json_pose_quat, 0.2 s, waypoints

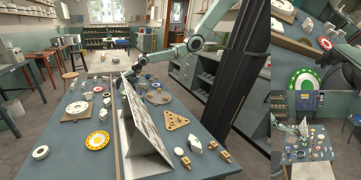R 696 -155 46, 1 0 -100, 92 -38 1, 115, tips 19 -13 147, 31 125 149, 9 126 149, -13 49 79. Base. Camera 794 705 501, -17 -86 -48, -98 20 -1
{"arm": {"position": [0.696, -0.155, 0.046], "rotation": [0.005, 0.832, 0.555, 0.006], "gripper": 0.115, "thumb": [0.019, -0.013, 0.147], "index": [0.031, 0.125, 0.149], "middle": [0.009, 0.126, 0.149], "ring": [-0.013, 0.049, 0.079]}, "base": [0.000, 0.000, 0.000]}

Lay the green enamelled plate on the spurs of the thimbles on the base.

{"arm": {"position": [0.696, -0.155, 0.020], "rotation": [0.006, 0.832, 0.555, 0.006], "thumb": [0.019, -0.013, 0.148], "middle": [0.009, 0.125, 0.149]}, "base": [0.000, 0.000, 0.001]}
